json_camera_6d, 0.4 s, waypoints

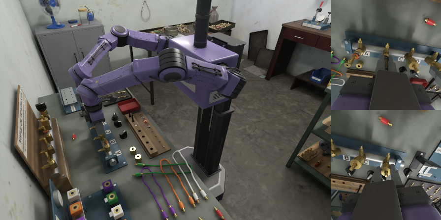R -368 2 994, 1 79 61, -81 -35 47, 27. L -289 90 885, 1 79 61, -48 -53 70, 11. Base. Camera 1548, -1 -79 -61
{"right": {"position": [-0.368, 0.002, 0.994], "rotation": [-0.587, 0.501, -0.636, -0.810, -0.350, 0.471], "gripper": 0.027}, "left": {"position": [-0.289, 0.090, 0.885], "rotation": [-0.875, 0.301, -0.380, -0.485, -0.530, 0.696], "gripper": 0.011}, "base": [0.000, 0.000, 0.000]}

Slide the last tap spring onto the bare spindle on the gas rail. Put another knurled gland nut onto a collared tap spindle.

{"right": {"position": [-0.367, 0.007, 0.997], "rotation": [-0.809, 0.366, -0.459, -0.587, -0.488, 0.646], "gripper": 0.000}, "left": {"position": [-0.288, 0.095, 0.889], "rotation": [-0.875, 0.303, -0.377, -0.483, -0.532, 0.695], "gripper": 0.042}, "base": [0.000, 0.000, -0.001]}
